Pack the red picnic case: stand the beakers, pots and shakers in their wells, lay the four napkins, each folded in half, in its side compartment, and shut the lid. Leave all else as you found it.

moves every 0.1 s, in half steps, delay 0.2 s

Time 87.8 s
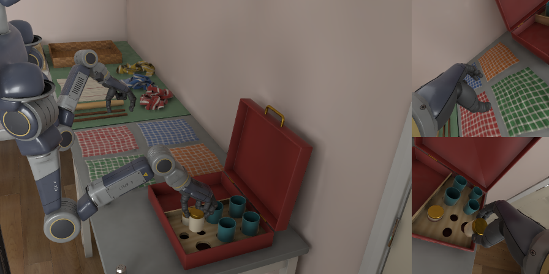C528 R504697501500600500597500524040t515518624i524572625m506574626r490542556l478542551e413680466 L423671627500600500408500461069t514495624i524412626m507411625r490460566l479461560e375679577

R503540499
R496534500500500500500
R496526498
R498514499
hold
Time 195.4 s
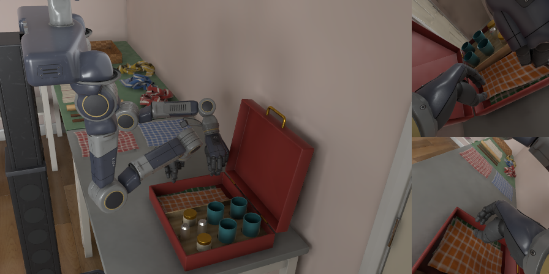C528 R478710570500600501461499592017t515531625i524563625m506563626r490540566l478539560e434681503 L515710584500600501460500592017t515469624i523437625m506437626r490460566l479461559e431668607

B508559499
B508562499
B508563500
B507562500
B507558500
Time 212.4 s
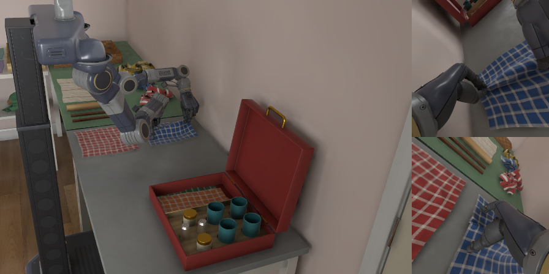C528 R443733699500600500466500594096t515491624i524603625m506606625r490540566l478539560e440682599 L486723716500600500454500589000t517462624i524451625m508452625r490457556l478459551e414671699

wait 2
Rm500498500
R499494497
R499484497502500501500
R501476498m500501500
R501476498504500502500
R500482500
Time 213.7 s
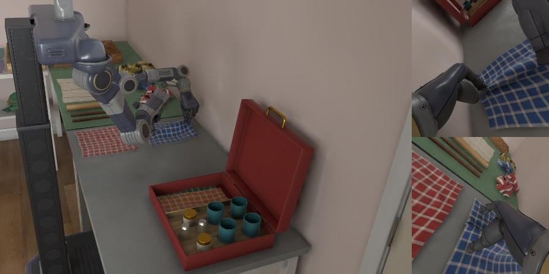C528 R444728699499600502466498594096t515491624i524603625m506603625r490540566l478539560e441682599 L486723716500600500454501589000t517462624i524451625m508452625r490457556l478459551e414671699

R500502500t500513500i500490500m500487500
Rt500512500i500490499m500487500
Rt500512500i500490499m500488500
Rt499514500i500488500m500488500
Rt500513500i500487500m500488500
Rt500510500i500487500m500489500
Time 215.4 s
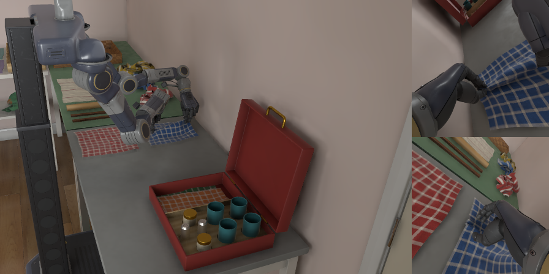C528 R444729699499600502466498594036t515522624i523573626m506572626r490540566l479539560e441682599 L486723716500600500454500589000t517462624i524451625m508452625r490457556l478459551e414671699

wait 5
R499508497
R499516497
R499518497
R498516499
R496512498
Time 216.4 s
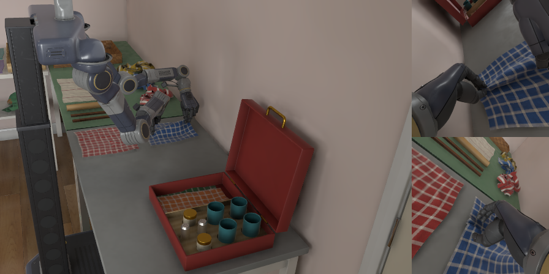C528 R444731699499600502466498594037t515521624i523573626m506572625r490540566l479539560e440682599 L486723716500600500454500589000t517462624i524451625m508452625r490457556l478459551e414671699

R499508497
hold
hold
hold
Rt500508501i500490500m500491500
Rt500511501i500488500m500488500
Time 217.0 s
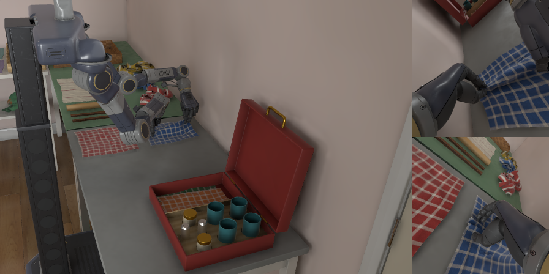C528 R444733699499600502466498594037t515521624i523573626m506572625r490540566l479539560e440682599 L486723716500600500454500589000t517462624i524451625m508452625r490457556l478459551e414671699

Rt500512500i500493500m500495500
Rt500504499i500497499m500498500
Rt501514496i500494498m500495498r500500499l500500499
Rt501521494i499490497m500491497r500500497l500500497
Rt502527492i498489497m500490496l501500497
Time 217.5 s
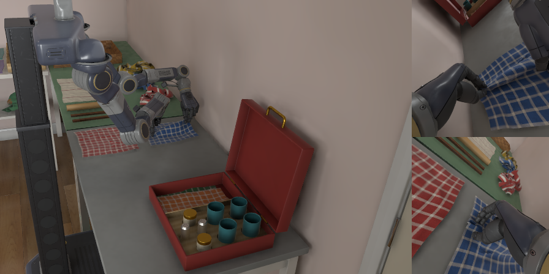C528 R444733699499600501466498594025t515523625i523562625m506563625r490540566l479539560e440682599 L486723715500600500454500589000t517462624i524451625m508452625r490457556l478459551e415671699

Rt502518494i499493498r500500497
Rt501509497r500500497l501501498
Rt501507498i500496499m500497499l501501498
Rt500505499i500497500m500498500r500500497l500500498
Rt500502500i500498500m500499501r500500497l500500498
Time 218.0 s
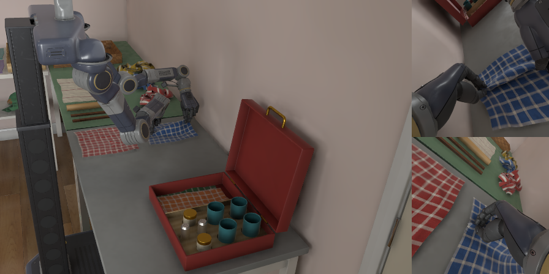C528 R444733699499600502466498594000t516540622i523555624m506556623r490540561l479540555e440682599 L486723716500600500454500589000t517462624i524451625m508452625r490457556l478459551e414671699

Rt500500501i500499500l500500498
R497502497t500501500i500499500r500501498l500501498
Rt501510497i499494498m499495498l500501499
Rt502519492i498490496m499491496r499502499
Rt502522490i497489495m499489495l500501499
Ri497488495r500501499
Rr500501499
Rt503522490r500501499
hold
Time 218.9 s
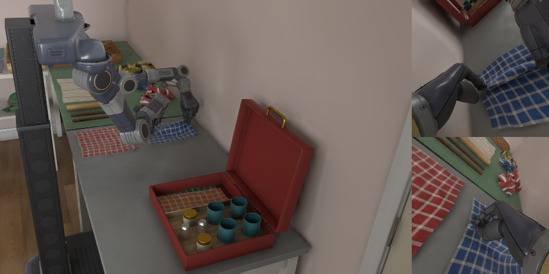C528 R444733699499600502466498594000t515540623i523554624m506555624r490543557l478542551e440682599 L486723716500600500454500589000t517462624i524451625m508452625r490457556l478459551e414671699

Rt503523490i498487495m499489495
hold
hold
Rt503524489m500488494l500500499
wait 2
Rr500500499
Ri497487494
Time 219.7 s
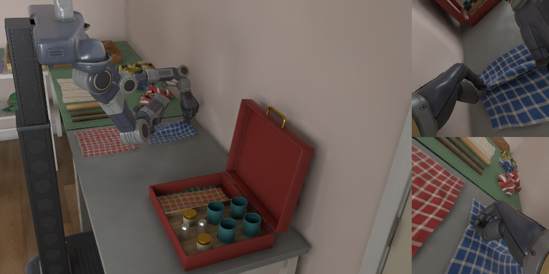C528 R444733699499600502466498594000t516540623i524553625m504553624r490543556l478542551e440682599 L486723716500600500454500589000t517462624i524451625m508452625r490457556l478459551e414671699

R497500497
R497498497
R497494497
R500488496
R500482496498500499500
R499478497
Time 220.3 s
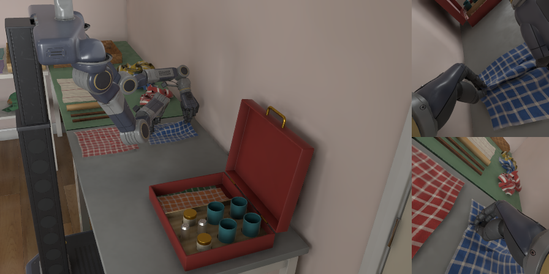C528 R444732699499600502466498594000t516541623i524553625m504551623r490543556l478542550e440682599 L486724716500600500454501589000t517462624i524451625m508452625r490457556l478459551e414671699

R498476499
R498476499
R498474499498500499500
R497474497
R497480497
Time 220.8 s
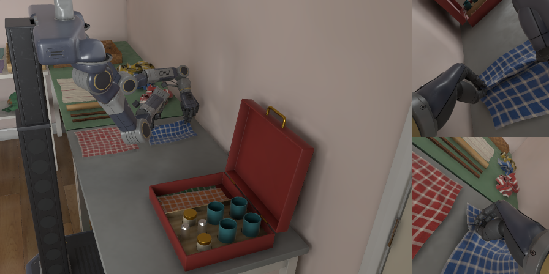C528 R444726699499600501466499594000t516541623i524553625m504550623r490543556l478542550e441682600 L486723716500600500454501589000t517462624i524451625m508452625r490457556l478459551e414671699

hold
hold
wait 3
R499496497 L499494497
R499484497e502484501 L499482497e504482502
R499466497e502466501 L499468497e504464502
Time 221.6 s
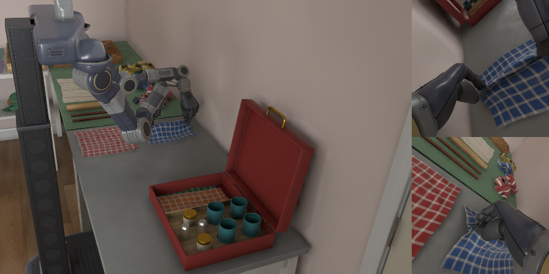C528 R444723699500600500466500594000t516541623i525553625m504549622r490543556l478542550e442681600 L486723716500600500454500589000t517462624i524451625m508452625r490457556l478459551e414671699

R497454497e502456501 L499456497e504456502
R497454497e502458501 L497454497e502456501
R499460497e502458501 L499458497e501456503
R499472497e500464500 L499470497e503462503
R499488497
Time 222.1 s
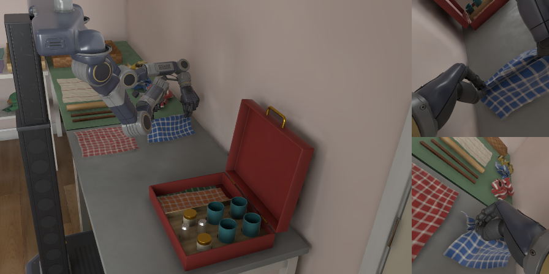C528 R444714699500600500466500594000t516541623i525553625m504549622r490543556l478542550e442673600 L486714716500600500454501589000t517462624i524451625m508452625r490457556l478459551e414663699

hold
hold
hold
hold
hold
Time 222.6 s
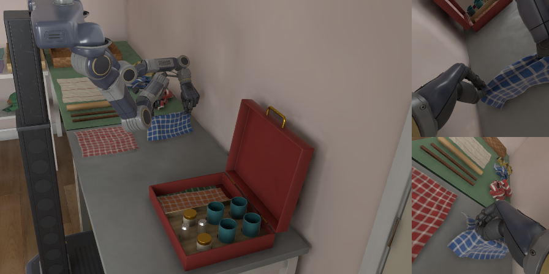C528 R444711699500600500466500594000t516541623i525553625m504549622r490543556l478542550e442669600 L486711716500600500454500589000t517462624i524451625m508452625r490457556l478459551e414659699

R492490492 L492490492500502500500
R488482488501498498500 L485482489
R484478482 L482476486500504500500
R480474481500498500500 L480472485500504500500
R478472480500496500500 L479472482502504501500
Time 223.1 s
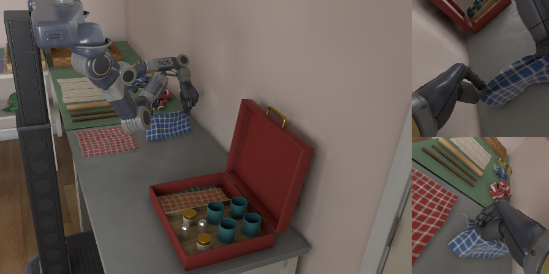C528 R442709698500600500465500594000t516542623i525553625m504549622r490543556l478542550e441669599 L485709715500600499454501589000t517462624i524451625m508452625r490457556l478459551e413660698

R478474480 L477472482502506501500
R480474481500496500500 L477474482500506500500
R480472481500496500500 L478474484500504500500
R481476483 L482476486500504500500
R487482486498498499500 L486482487
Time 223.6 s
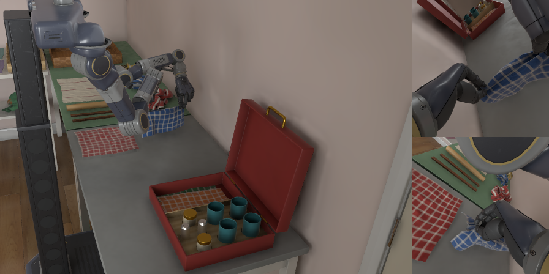C528 R437702693501600501463500593000t516542623i525553625m504548622r490543556l478542550e440671596 L479702711500600500459500591000t517462624i524451625m508452625r490457556l478459551e409664695

R493490491 L492490492
hold
hold
hold
hold
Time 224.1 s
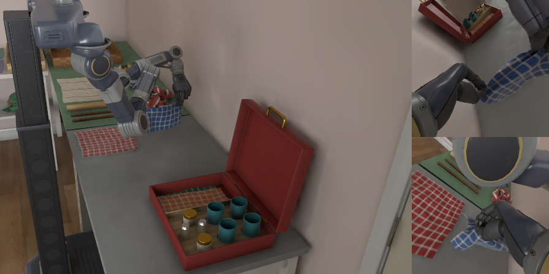C528 R434698691501600500461501592000t516542623i525553625m504548622r490543556l478542550e439672595 L476698709501600500460500592000t517462624i524451625m508452625r490457556l478459551e408666694

hold
hold
hold
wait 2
B500496500
B498487500
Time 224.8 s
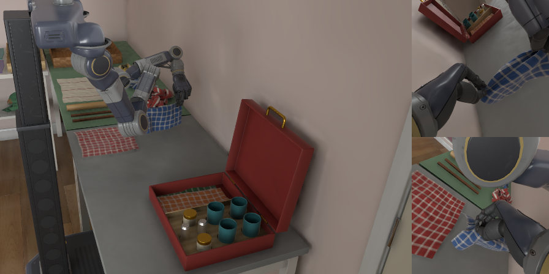C528 R434698691501600500461501592000t516542623i525553625m504548622r490543556l478542550e440672595 L476698709500600500460500592000t517462624i524451625m508452625r490457556l478459551e408666694

R498498495 B497476500
R500496489502500501500 L500496489 B495465500
R500496489 L500496489502502501500 B494455500
B493447500
B493442501
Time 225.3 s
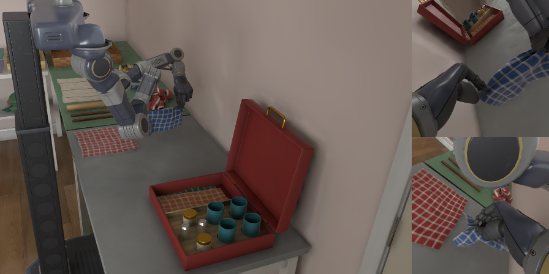C528 R438699679501600500461501592000t516542623i525553625m504548622r490543556l478542550e443672580 L479699697500600500460500592000t517462624i524451625m508452625r490457556l478459551e412666679

B493438501
B492437500
B492438500
B492441500
B493446500
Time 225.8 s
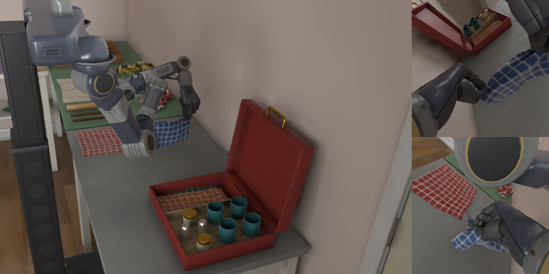C528 R447698646501600500461500592000t516542623i525553625m504548622r490543556l478542550e453672547 L489699664500600500461500592000t517462624i524451625m508452625r490457556l478459551e422666646

B494453500
B495461500
B497471500
B498482500
B499493501
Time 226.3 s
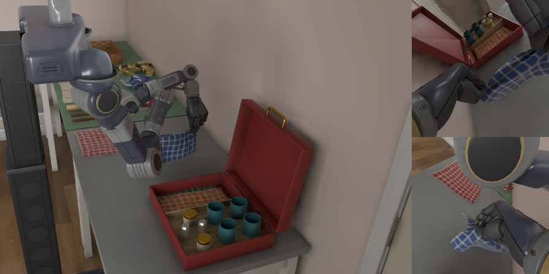C528 R454698621501600500461500592000t516542623i525553625m504548622r490543556l478542550e459672526 L496698639500600501461499592000t517462624i524451625m508452625r490457556l478459551e428666625

L496500505
hold
hold
hold
hold
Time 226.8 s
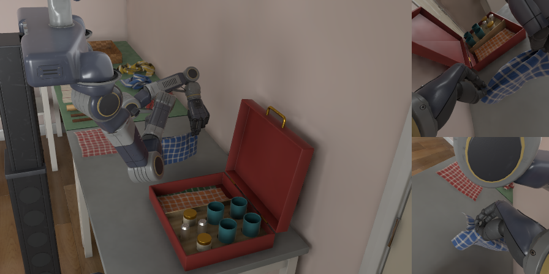C528 R455698618501600500461500592000t516542623i525553625m504548622r490543556l478542550e460672522 L497698636500600500460500592000t517462624i524451625m508452625r490457556l478459551e429666621

hold
hold
hold
hold
L499498497
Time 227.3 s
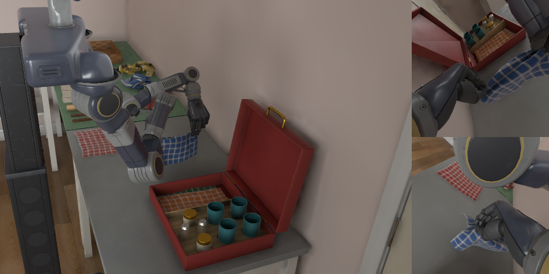C528 R455698617501600500461500592000t516542623i525553625m504548622r490543556l478542550e460672522 L497698636500600500461500592000t517462624i524451625m508452625r490457556l478459551e429666621

hold
hold
hold
hold
hold
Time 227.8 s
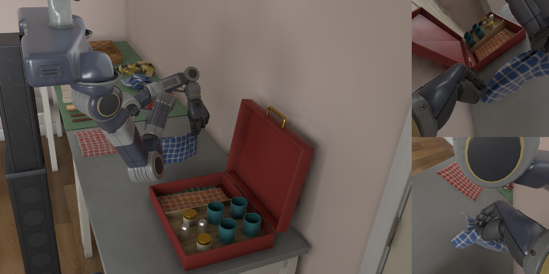C528 R455698618501600500461500592000t516542623i525553625m504548622r490543556l478542550e460672522 L497698636500600500461500592000t517462624i524451625m508452625r490457556l478459551e429666621

hold
hold
hold
R504500486 L504500486
R507502475 L508500475
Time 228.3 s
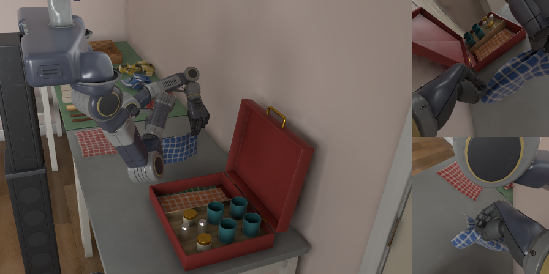C528 R455698618501600500461500592000t516542623i525553625m504548622r490543556l478542550e460672522 L497698636500600500461500592000t517462624i524451625m508452625r490457556l478459551e429666621

R510502467 L510502467
R512502462 L511502464
R512502462 L515502461
R514504462 L515502461
R515504461 L512504462
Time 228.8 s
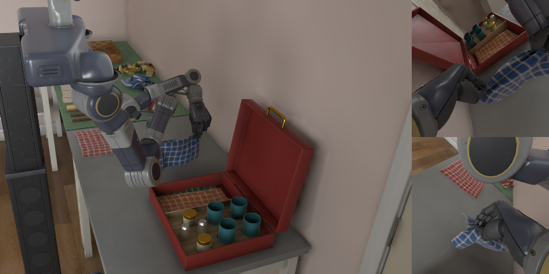C528 R457699611501600500461500592000t516542623i525553625m504548622r490543556l478542550e458674517 L499699629500600500461500592000t517462624i524451625m508452625r490457556l478459551e429667618

R512502462 L512504462
R512502462 L512502462
R512504462 L514502462
R512504462 L514502462
R512504462 L512504462
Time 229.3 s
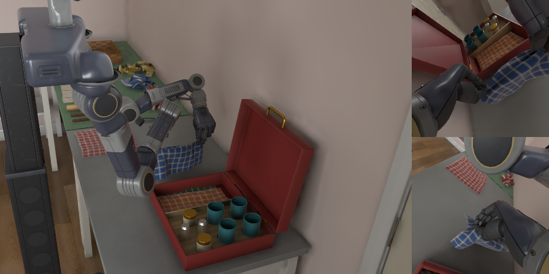C528 R461700601501600500461500592000t516542623i525553625m504548622r490543556l478542550e454677510 L503700619500600500461500592000t517462624i524451625m508452625r490457556l478459551e430668614

R512504462 L514504462
R512504462 L511502464
R513504464 L513502464
R511504464 L514504462
R511506464 L513506464
